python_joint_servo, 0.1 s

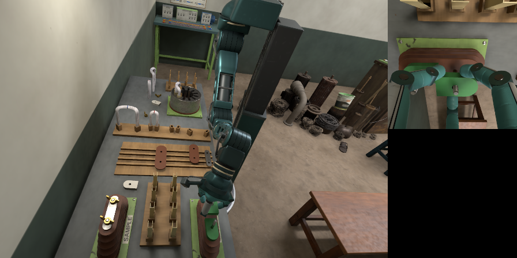R joints -103 42 80 -15 -85 -161, -13 553 127, 1 1 -100, -18 -98 -1, 38, tips 0 -21 152, 19 11 153, -35 20 152. Torso joints 662. Base. Camera 38 892 699, 10 -76 -64, -95 -25 16
arm.servo_j([-1.793, 0.733, 1.404, -0.270, -1.479, -2.808])
arm.gripper.move(0.038)
arm.move_thumb(0.000, -0.021, 0.152)
arm.move_index(0.019, 0.011, 0.153)
arm.move_middle(-0.035, 0.020, 0.152)
torso.move(0.662)
base.move(0.000, 0.000, 0.000)

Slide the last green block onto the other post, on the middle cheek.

arm.servo_j([-1.789, 0.698, 1.395, -0.265, -1.427, -2.794])
arm.gripper.move(0.024)
arm.move_thumb(0.000, -0.020, 0.152)
arm.move_index(0.018, 0.010, 0.153)
arm.move_middle(-0.031, 0.018, 0.151)
